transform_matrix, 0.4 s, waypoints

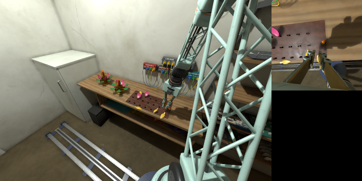R 505 -259 97, 7 4 -100, -88 -48 -8, 16. Base. Head -20 37. Camera 62 181 682, 75 -27 -60, -34 -94 0
matrix: 0.479 -0.875 0.072 0.505 -0.878 -0.477 0.040 -0.259 -0.001 -0.083 -0.997 0.097; gripper: 0.016
base: 0.000 0.000 0.000
head: -0.344 0.641

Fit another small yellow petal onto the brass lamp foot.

matrix: 0.476 -0.878 0.051 0.489 -0.879 -0.475 0.033 -0.265 -0.005 -0.061 -0.998 0.069
